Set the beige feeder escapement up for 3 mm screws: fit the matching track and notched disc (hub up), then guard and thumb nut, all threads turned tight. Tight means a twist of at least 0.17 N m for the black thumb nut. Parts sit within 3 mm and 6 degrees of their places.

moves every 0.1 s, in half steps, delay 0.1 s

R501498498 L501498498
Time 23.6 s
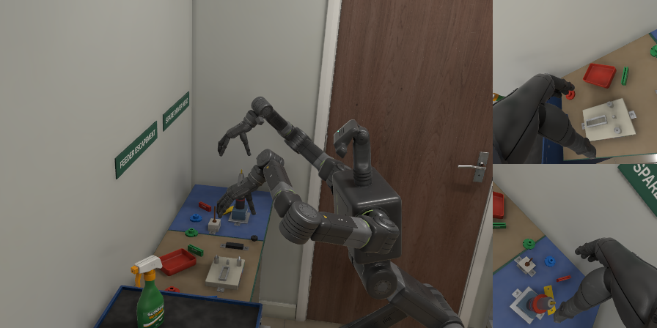C522 R498685733500600500400500492096t515488623i521606624m504606625r487607622l472604602e569684777 L501703635500600500600500509096t515512623i521394624m504394625r487393622l472396602e546671562

R503492497 L504494499
R506482498e495496497 L504484499e497504505
R506468498501500502500e494488495 L506468498501500502500e498500509
R506458498e496476495 L506458498e502490508
R506450498e500462494 L506450498e507476508
R504444499e495460491 L504444499e506472513
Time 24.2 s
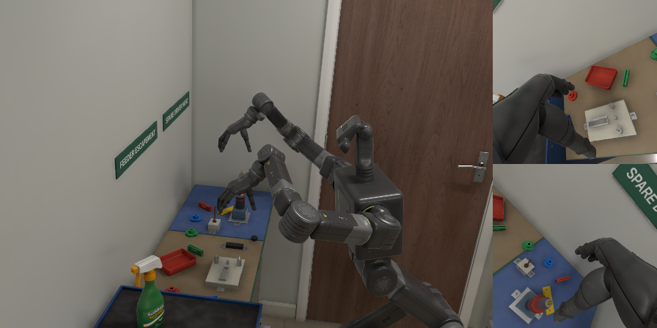C522 R499678733499600500400499492096t515488623i521606624m504606625r487607622l472604602e568679776 L501696635499600500600501509096t515512623i521394624m504394625r487393622l472396602e546669563

R501440498e490460488 L501442498e506470513
R501454498e495466491 L499456498e505474511
R501460498e500466494 L501460498e507472508
R501454498e503462495 L501454498e509468508
R503448497e502456493 L503450497e509464508
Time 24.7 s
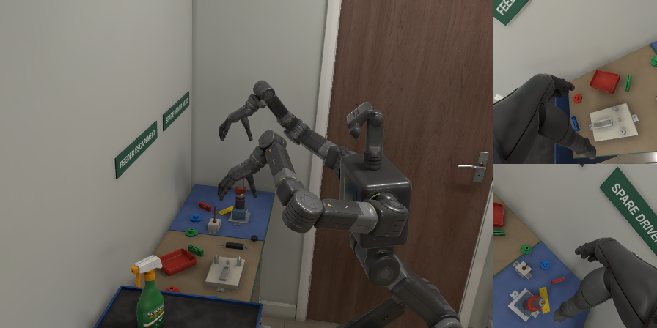C522 R499666733500600500400500492096t515488623i521606624m504606625r487607622l472604602e567669773 L501683635500600500600500509096t515512623i521394624m504394625r487393622l472396602e548661565

R503452497e503458495 L503454497e507466508
R501456498e501462496 L501458498e507468508
R499454498e498462494 L499454498e505468509
R499458498e500464494 L500458500e505468509
R501460498e499466496 L502462499e504472507
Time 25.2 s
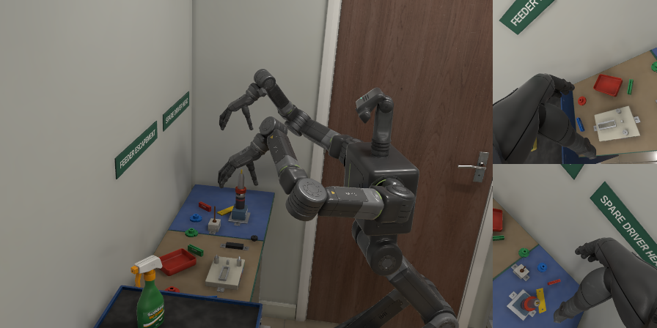C522 R498654733500600500400500492096t515488623i521606624m504606625r487607622l472604602e567658771 L501671635500600500600500509096t515512623i521394624m504394625r487393622l472396602e549652567

R501458498e498466494 L501460498e504470507
R503462497e499468496 L503462497e502474506
R503468497e499474496 L503468497e500478506
R501468498e496474495 L501470498e500480506
R499464498e496472493 L501464498e498478507
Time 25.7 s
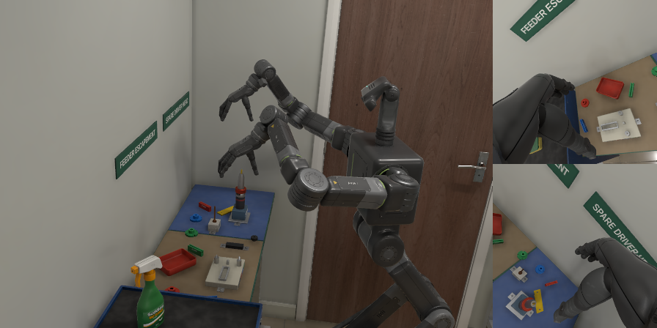C522 R498646733500600500400500491096t515488623i521606624m504606625r487607622l472604602e566651770 L501663635500600500600500509096t515512623i521394624m504394625r487393622l472396602e550646568

R501458498e496468493 L501460498e498474509
R503460497e496466495 L501460498e498474509
R501464498e497468497 L501466498e498478509
R501476498e494480495 L504476499e496492509
Re493496496 L504488499e495504510
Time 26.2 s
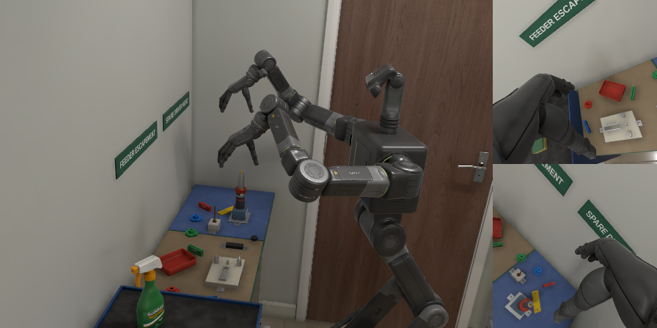C522 R498637733500600500400500492096t515488623i521606624m504606625r487607622l472604602e565643769 L501654635500600500600500509096t515512623i521394624m504394625r487393622l472396602e550641570

Le498510507
hold
R503492497500500500500 L503494497500500500500
hold
R503496497
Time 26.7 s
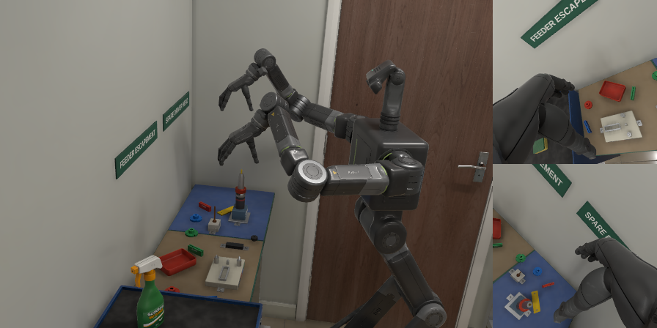C522 R498636733500600500400500491096t515488623i521606624m504606625r487607622l472604602e565644768 L501654635500600500600500509096t515512623i521394624m504394625r487393622l472396602e550642571

B502498503
B508489513
B517476529
B525465543
B530459550
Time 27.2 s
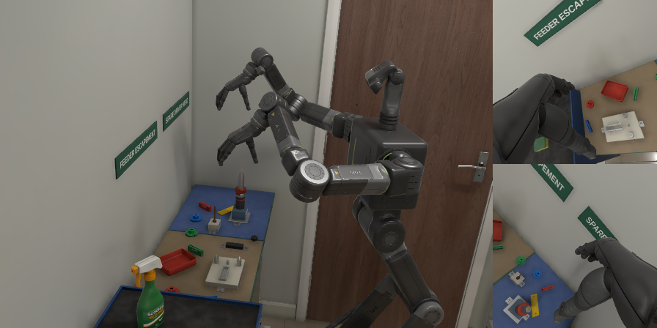C522 R490635730499600500401499486096t515488623i521606624m504606625r487607622l472604602e549644772 L498653632499600501599501514096t515512623i521394624m504394625r487393622l472396602e549642574

B530460549
B526466542
B516479527
hold
hold
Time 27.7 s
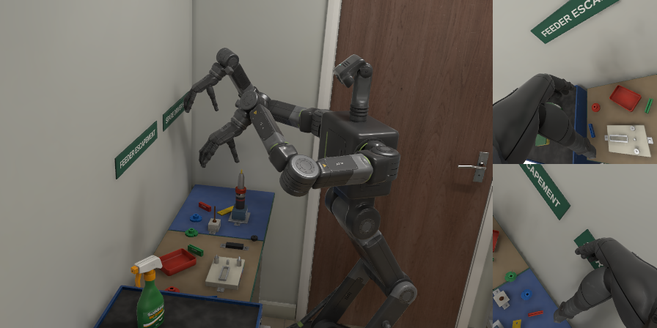C522 R461638727501600499404501472096t515488623i521606624m504606625r487607622l472604602e522643774 L484654632501600500596500528096t515512623i521394624m504394625r487393622l472396602e547642577

hold
hold
hold
hold
hold
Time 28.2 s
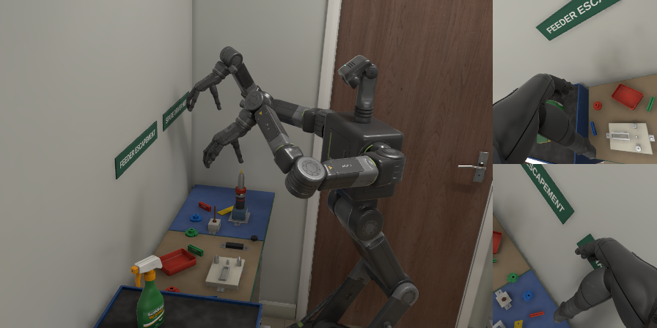C522 R465636726500600500404500472096t515488623i521606624m504606625r487607622l472604602e523644774 L487653631500600500596500528096t515512623i521394624m504394625r487393622l472396602e547642578

hold
hold
hold
hold
hold
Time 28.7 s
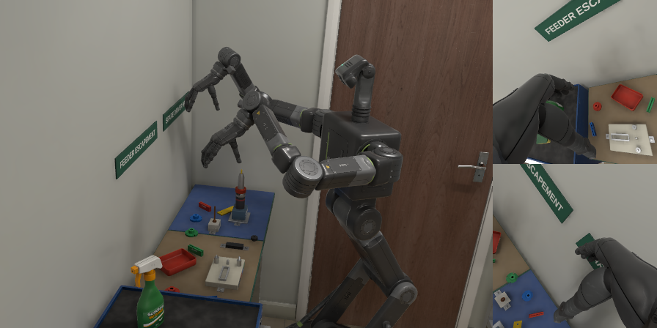C522 R465636726500600500404500472096t515488623i521606624m504606625r487607622l472604602e523643774 L487653630500600500596500528096t515512623i521394624m504394625r487393622l472396602e547642577

Li501500500r500513502l500503502
Li502500500m501500500r500540494l502524507
Li502500500m502500500r502560468l506556494
Lm502500500r503549450l507560465
Lr503522455l504535454
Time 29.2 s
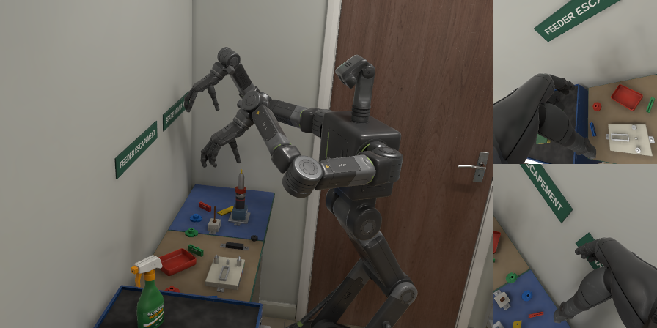C522 R464636726500600500404500472096t515488623i521606624m504606625r487607622l472604602e523644774 L486654631500600500596500528096t515512623i523394624m505394625r488449602l476441604e547642577

Ll501507468
Ll500499487
Lt500499500i500503501m500501500r500500497l501499495
L502510493500496500500t500494501i500510501m500507500e503498495
L500526485500488500500t500489501i500514501m500512500e507492490
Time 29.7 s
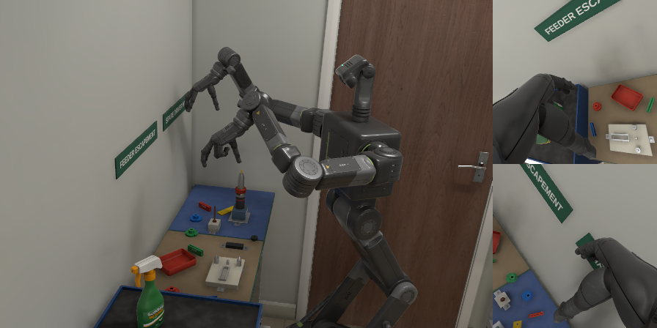C522 R464636726500600500404500472096t515488623i521606624m504606625r487607622l472604602e523643774 L486654631500600500596500528096t515511623i523396625m506395625r490460567l479461561e547642577

L499548475500478500500t500485501i501512500m500512500e513494480
L497566470500470500500t500487500i501511500m500512500e514498477
L498578463500466500500t500488500i500511500m500512500e513500480
L495582460500464500500t500487500i500511500m500512500e507512488
L495584460500464500500t500487500i500511500m500512500e505530490
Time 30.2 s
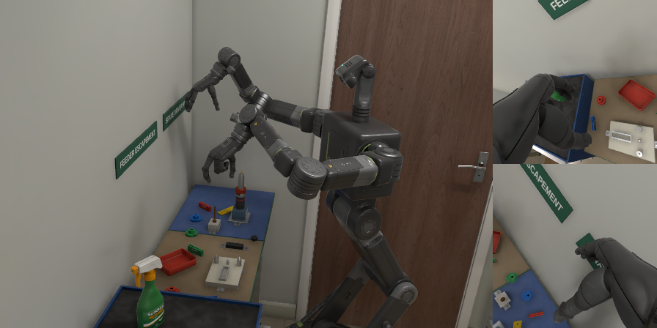C522 R464636726500600500404500472096t515488623i521606624m504606625r487607622l472604602e523644774 L485669624500600500587500549060t515491624i524418626m506415625r490460566l479461560e550642572

L495586460500462500500t500489500i500511500m500512500
L495582460501462502500t500491500i500506500m500510500
L497588459500462500500t500498500i500504500m500505500
L497582459500464500500t500497500m500503500
L495582462500464500500t500497499i500504499m500502499l500500499
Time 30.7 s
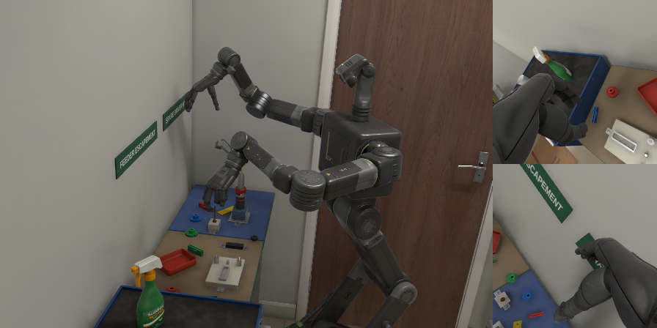C522 R464636726500600500404500472096t515488623i521606624m504606625r487607622l472604602e523643775 L483691614500600500566500575034t515478624i524430626m506429625r490460566l479461560e551654572

L495584462500464500500t499500500i500501500m500501500e497538511
L495584462498464501500t500499500
L495584460499462502500
L495584460501462502500
L495584460500462500500
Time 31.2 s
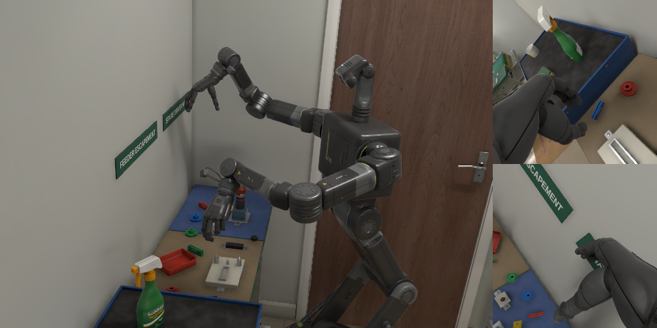C522 R464636726500600500404500472096t515488623i521606624m504606625r487607622l472604602e523644774 L481713604500600500538500592030t515476624i524431626m506431625r490460566l479461559e550665575

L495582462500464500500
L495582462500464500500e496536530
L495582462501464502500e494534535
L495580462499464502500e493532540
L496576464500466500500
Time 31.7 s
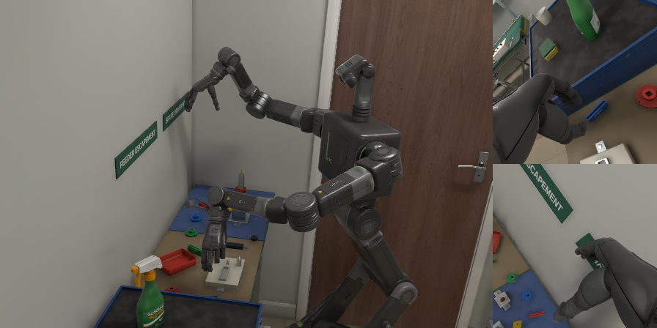C522 R464636726500600500404500472096t515488623i521606624m504606625r487607622l472604602e523643774 L479735594500600500506500600030t515476624i524431626m506431625r490460566l479461559e549674583

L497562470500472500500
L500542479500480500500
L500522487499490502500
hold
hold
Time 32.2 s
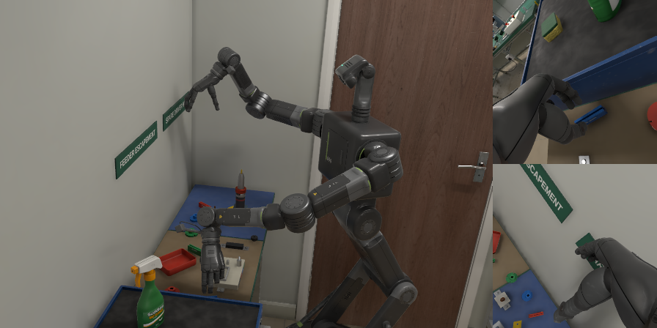C522 R464636726500600500404500472096t515488623i521606624m504606625r487607622l472604602e523644774 L478748589500600500488500599030t515476624i524431626m506431625r490460566l479461559e548679590

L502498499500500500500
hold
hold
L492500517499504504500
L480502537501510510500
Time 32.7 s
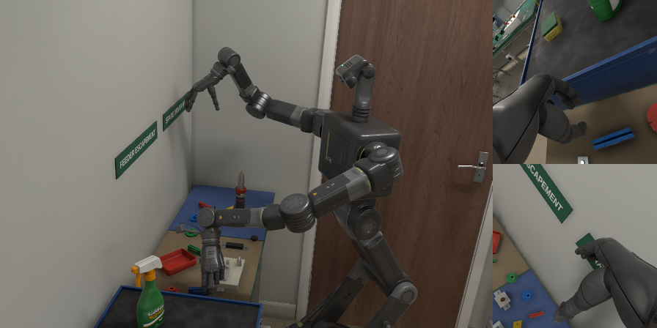C522 R464636726500600500404500472096t515488623i521606624m504606625r487607622l472604602e523644774 L478748589500600500488500599030t515476624i524431626m506431625r490460566l479461559e548679591

L470508555500514515500
L468514555501514516500
L480528539499510511500
L493538519
R503498497 L501540502
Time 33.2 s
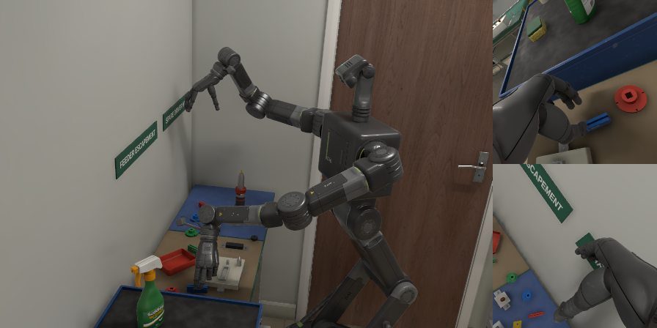C522 R464636726500600500404500472096t515488623i521606624m504606625r487607622l472604602e523644774 L471753600490599500498500600030t515476624i524431626m506431625r490460566l479461559e547682601

L501530498
L503516497
hold
Lt500501500i500506500m500505500
hold
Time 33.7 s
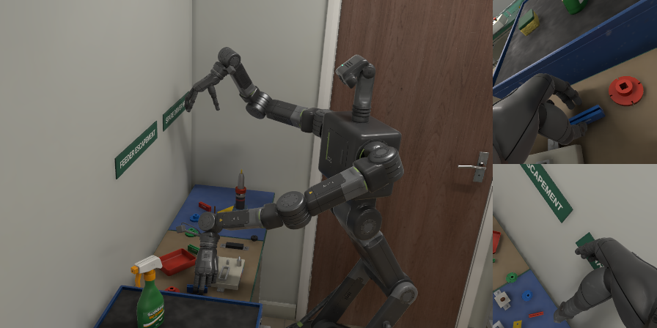C522 R464637726500600500404500472096t515488623i521606624m504606625r487607622l472604602e523644774 L471758601490599500498500600030t515476624i524431626m506431625r490460566l479461559e547683604

Li500506500m500505500
Li500506500m500505500
Li500506500m500505500
Li500507500m500505500
Li500507500m500505500
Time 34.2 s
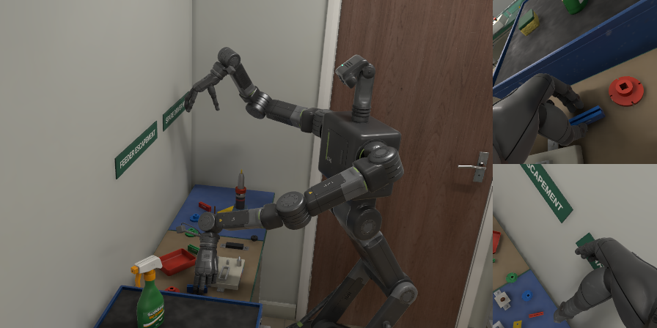C522 R464636726500600500404500472096t515488623i521606624m504606625r487607622l472604602e523644774 L471758600490599500498500600022t515478624i524442626m506440625r490460566l479461559e547683604

Li500507499m500505500
Lm500505500
Lm500505500
Lt500496500i499501500m500501499
Lt501491499i499502499m500501498r500500499l500500499
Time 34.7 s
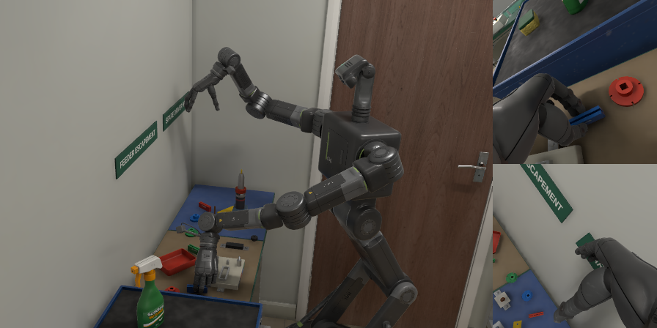C522 R464637726500600500404500472096t515488623i521606624m504606625r487607622l472604602e523644774 L471758600490599500498500600015t515478624i524449625m506447626r490460566l479461559e547683604

Lt501486497i498505498m500503497r500500497l500500497
Lt501485497i498506498m500504498
Lt501488497i498507497r500500497l501500497
Lt501486497i498510497m499507498r500500497
Lr500500497l501499498
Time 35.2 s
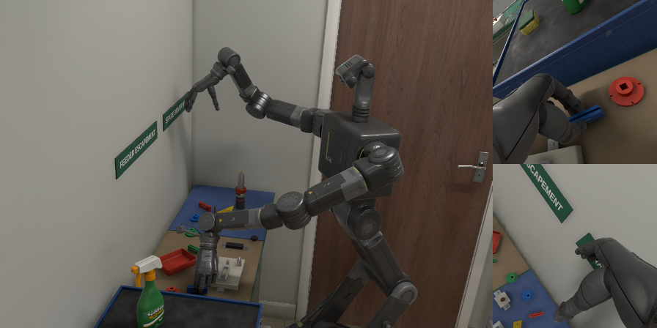C522 R464636726500600500404500472096t515488623i521606624m504606625r487607622l472604602e523644774 L471758600490599500498500600010t515473624i523449625m506447624r490460562l479461556e547683604

Lr500500497l500500498
hold
Lt502484496i498507497m500505498r500499497l500500498
hold
L502486501
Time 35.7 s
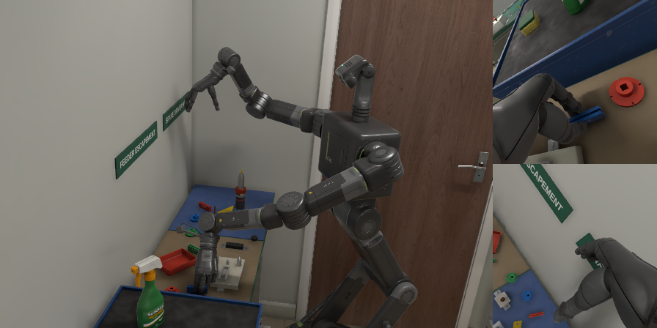C522 R464636726500600500404500472096t515488623i521606624m504606625r487607622l472604602e523644774 L471758600490599500498500600009t514475625i523452625m506449625r491460558l479460553e547683604

L504464501r499499499l500499499
L507454502501506502500e500480456
L510460505501518502500
L513474509500530500500i499505498m500505497r500499499l500499499
L516484512500536500500
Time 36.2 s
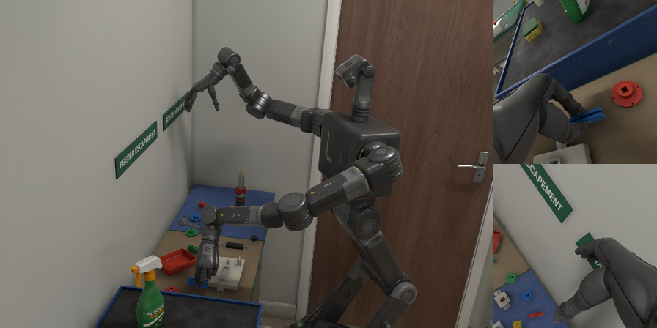C522 R464636726500600500404500472096t515488623i521606624m504606625r487607622l472604602e523643774 L472751602489599501506500600009t514475625i523452625m506449625r490459557l478459551e548680593

L517488514500540500500
L517490516502540499500
L517490516502540499500
L517488516500540500500
L517490516500542500500t504483496r500499500
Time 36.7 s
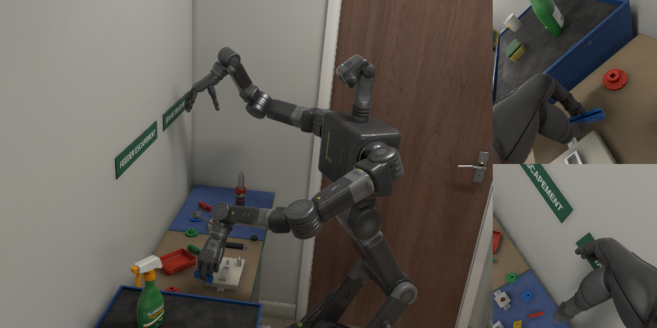C522 R464636726500600500404500472096t515488623i521606624m504606625r487607622l472604602e523644774 L475748606490599504540500592009t514475625i524452625m506449625r490458556l478458551e553680581

L517490516500542500500e515486460
L517490514500540500500e514484463
L517488514500538500500e515486466
L517488516502540499500e518488468
L517490516502540501500e518486468
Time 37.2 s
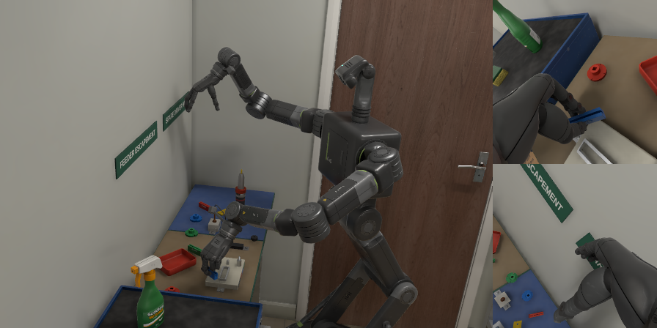C522 R464636726500600500404500472096t515488623i521606624m504606625r487607622l472604602e523644774 L479746610492599507569500572009t514475625i524452625m506449625r490457556l478458551e557676571

L517490516502540501500
L517490516500540500500
L517490516500540500500
L517490516500540500500
L517488514502540499500
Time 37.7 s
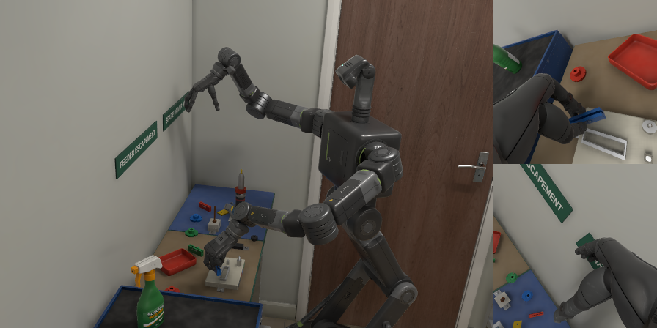C522 R464637726500600500404500472096t515488623i521606624m504606625r487607622l472604602e523644774 L483744615495599510590500543009t514475625i524452625m506449624r490457556l478458551e561673565

L517488516502540501500
L517490514501538502500t505483496i498505498e508480483
L517494516500540500500
L514494513500540500500
L512498511502538499500
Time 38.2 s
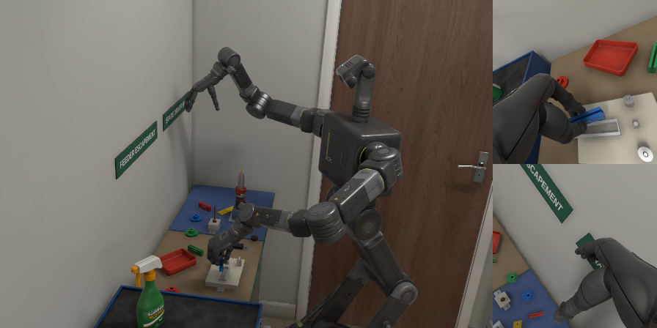C522 R464636726500600500404500472096t515488623i521606624m504606625r487607622l472604602e523644774 L487742619499599511600500509009t515475625i524452625m506449624r490457556l478458551e564669560

L510508507502528499500
L510522507500516500500
L508524506
L506514505
hold
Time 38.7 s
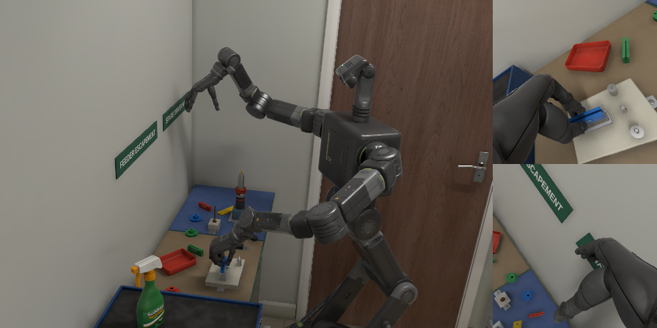C522 R464637726500600500404500472096t515488623i521606624m504606625r487607622l472604602e523644774 L489746621501599511600500491009t515475625i524452625m506449624r490457556l478458551e564670560

hold
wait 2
L501496498
L503496497
L503496497
hold
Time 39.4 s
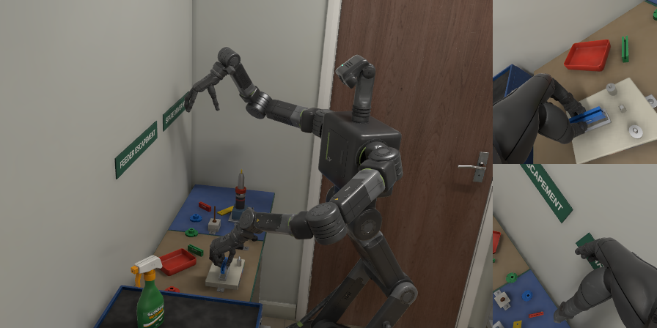C522 R464636726500600500404500472096t515488623i521606624m504606625r487607622l472604602e523644774 L489746621501599511600500492010t515475625i524452625m506449624r490457556l478458551e565670560

hold
L501504498502498499500
L501510498
L501514498500496500500
L501512498
L501508498500498500500
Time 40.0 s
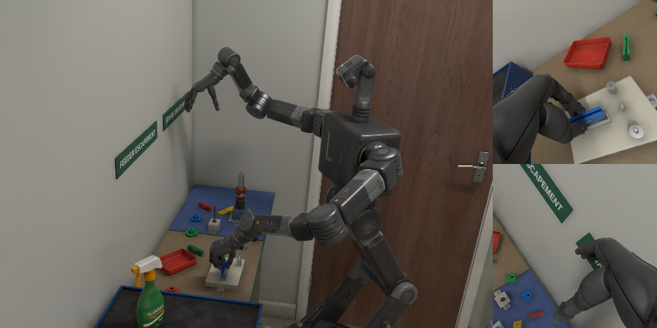C522 R464637726500600500404500472096t515488623i521606624m504606625r487607622l472604602e523644774 L489749621501599511600500494010t515475625i524452625m506449624r490457556l478458551e565672561

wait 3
L502498499
L502500499
L502504499499502498500
L502506499
L502508499500500500500
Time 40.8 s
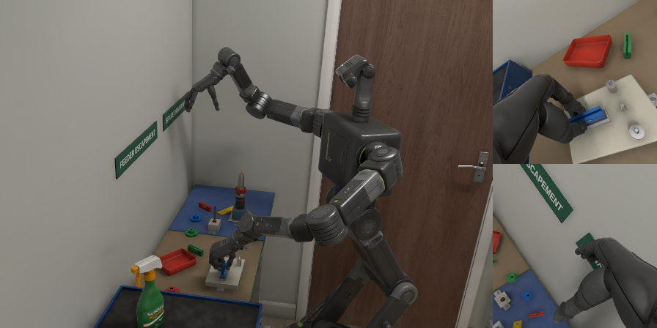C522 R464636726500600500404500472096t515488623i521606624m504606625r487607622l472604602e523644774 L489750621502599511600499493010t515475625i524452625m506449624r490457556l478458551e564672561

L504508499e497500503
L501508498
L501506498
L502506499
hold
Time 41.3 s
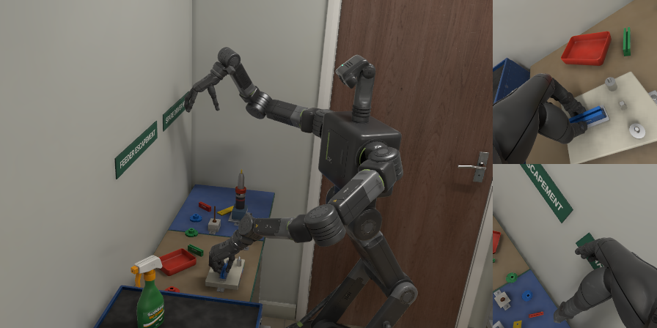C522 R464637726500600500404500472096t515488623i521606624m504606625r487607622l472604602e523644774 L489753621502599511600499494009t516475625i524452625m506449624r490457556l478458551e564673562

L502500499
hold
hold
Re505494503
Re512480513
Re521466521
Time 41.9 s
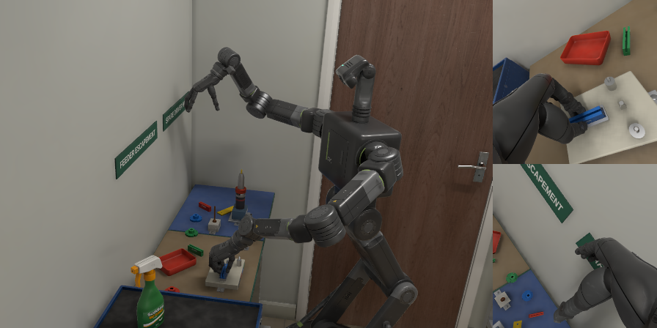C522 R464637726500600500404500472096t515488623i521606624m504606625r487607622l472604602e524642776 L489753621502599511600499493009t516475625i524452625m506450624r490457556l478458551e564673562

Re523462522
R504498499e523470521
Re519466515
Re518468513
Re523468516
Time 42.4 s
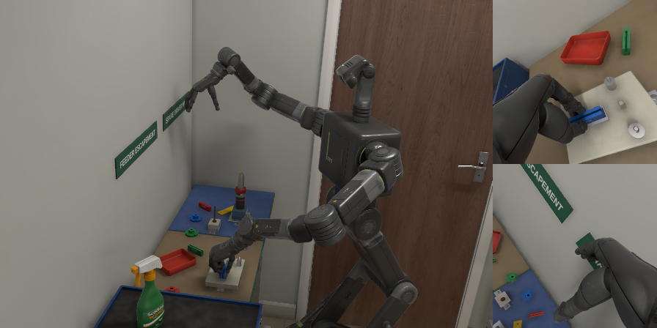C522 R464636726500600500404500472096t515488623i521606624m504606625r487607622l472604602e530634780 L489753621502599511600499493009t516475625i524452625m506450624r490457556l478458551e564673562

Re520472513
Re520472511
Re519470509
Re519470507
hold
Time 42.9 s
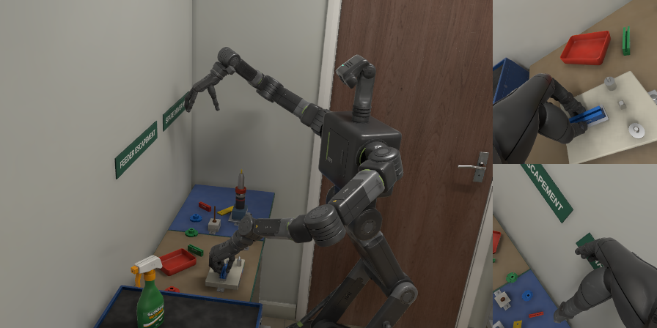C522 R464636726500600500404500472096t515488623i521606624m504606625r487607622l472604602e535626783 L489753621502599511600499493009t516475625i524452625m506450624r490457556l478458551e564673562

hold
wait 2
Rr500497501
Ri501500500m501500500r500476499l501488505
Ri502500500m502500500r501442481l504457504
Ri502500500r502441455l507438480
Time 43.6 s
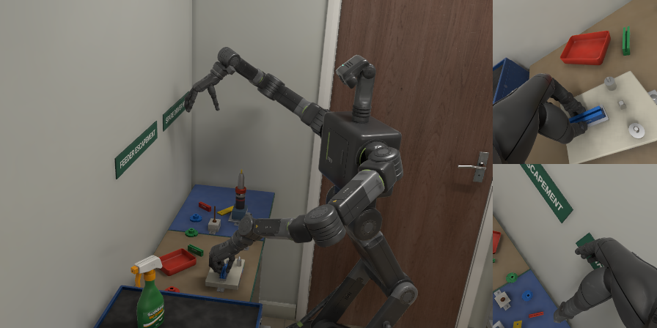C522 R464636726500600500404500472096t515488623i522605624m505606625r487589622l473596606e535625783 L489753621502599511600499493009t516475625i524452625m506450624r490457556l478458551e564673562

Rr502465451l505452456
Rr501491469l502480458
Rl501498479
hold
R502504499500498500500t500504501i500493501m500496500r501500496l501501496 Lt502488497i499503499m500503498
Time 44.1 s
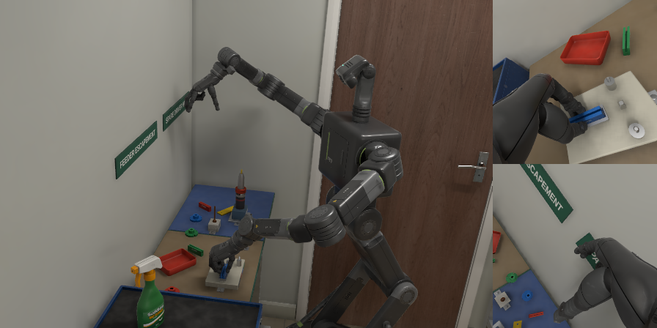C522 R464636726500600500404500472096t515488623i523606624m506606625r490540570l479538563e535625783 L489753621502599511600499493009t516475625i524452625m506450624r490457556l478458551e564673562

R500522500500494500500t500509501i500488501m500491500l500501497e507506508 Lt500497500i500501500m500501500
R499548502500488500500t500511501i501486501m500488500e513518517 L504498499t500501500i500499500m500499500
R497576503500482500500t500513500i501488500m500488500 L506498498t500501500i500499500m500498500
R495596506500480500500t500512500i500489500m500488500 L508498498t500501500i500498501m500498500
R495606506500480500500t500512500i500489500m500488500 L510498499t501502499i501496501m500497500
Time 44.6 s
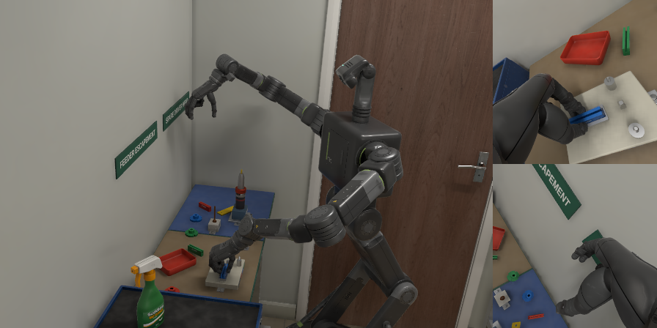C522 R463649727500600500407500463072t515503624i524588626m506592625r490540567l479539560e538631787 L489753621502599511600499493013t515477625i524452625m507448624r490457556l478458551e564673561

R495608506501480502500t500513500i500489500m501488500 L512498499t501505499i500489500m500490500r500501502l500501501
R497610503501480502500t500511500i500495500m501489500 L512496499t500507500i499478499m500484501r500502504l501503503
R497606503498482501500t500503500i500496500m500495500 L510488497t499504500i498475496r500501503l501502505
R495610506498484501500t500502500m500497500e509522508 L506470498t499499500i499485499r500501506
R495610506500484500500t500502500i500497500m500498500 L509452495t500496500i500498501m500497500l500500502
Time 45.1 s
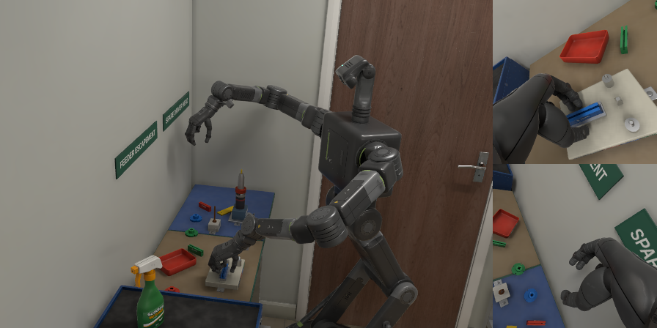C522 R461677728500600500415500448045t515516624i524576626m506576625r490540566l479539560e541640791 L491751620502599511600499494039t515483624i523428624m507432625r490459560l479461555e565672560

R495608506500484500500t500499500i500499500m500499500 L524444489500502500500t500495500i501504502r500501505l500500503
R497608503500486500500t500501500i500501500 L548450478498504501500t500495500i501504501r500500502
R497610503501486502500t500501500i500501500 L575466466496506501500r500500502
R497608503501486502500 L595482460496508501500l500500502e568480447
R497610503500486500500 L602490456494510502500e578480446
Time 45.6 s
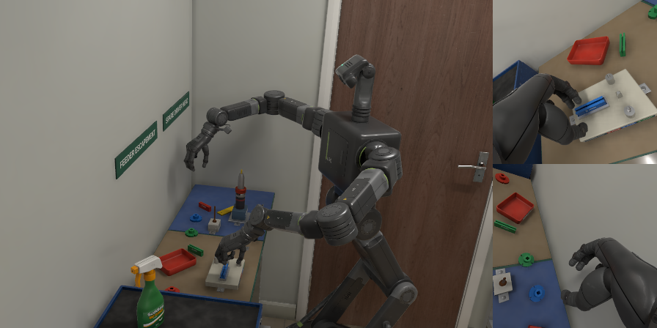C522 R459706730500600500423500437042t515518624i524575626m506575625r490540566l479539560e540647790 L502740615501600509600500491032t515477624i524430626m507430625r490460566l479461558e576666549

R497608503500484500500 L600492456494510502500e582482451
R495610504501484502500 L602492456494508500500e587482456
R495610504499486502500 L602492458496508499500
R497602503498486501500 L600490458496508499500
R497594505500488500500 L602494458496508499500
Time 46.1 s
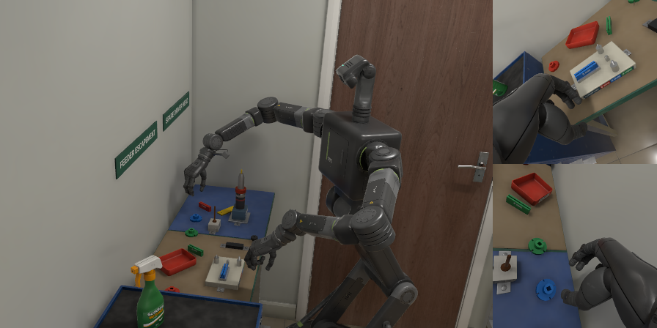C522 R458735731500600500431500427042t515518624i524575626m506575625r490540566l479539560e534656785 L528738604500600504599500483032t515476624i524430626m507430625r490460566l478461559e599661538

R499570502501490502500e483534478 L597492459494508502500
R500546500501494502500 L585492463496508501500
R500520500 L566494470496506501500
L544496481
L522498491499502498500
